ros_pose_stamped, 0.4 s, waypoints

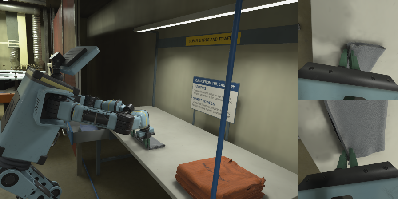R 615 -271 822, 22 -1 -98, 97 -9 22, 8. L 634 -56 821, 22 -3 -98, 97 -9 22, 8. Base. Camera -158 -1315 1404, 58 79 -20, 81 -58 6
right_pose: {position: {x: 0.6148, y: -0.2708, z: 0.8217}, orientation: {x: 0.735, y: 0.669, z: 0.077, w: 0.079}}
right_gripper: {position: 0.0085}
left_pose: {position: {x: 0.6343, y: -0.0556, z: 0.8214}, orientation: {x: 0.734, y: 0.669, z: 0.073, w: 0.084}}
left_gripper: {position: 0.0081}
base: {forward: 0.0000, left: 0.0000, turn_left: 0.000}

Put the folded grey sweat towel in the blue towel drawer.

right_pose: {position: {x: 0.6159, y: -0.2707, z: 0.8347}, orientation: {x: 0.735, y: 0.670, z: 0.076, w: 0.078}}
right_gripper: {position: 0.0071}
left_pose: {position: {x: 0.6355, y: -0.0556, z: 0.8354}, orientation: {x: 0.735, y: 0.669, z: 0.074, w: 0.083}}
left_gripper: {position: 0.0072}
base: {forward: -0.0001, left: -0.0004, turn_left: 0.000}
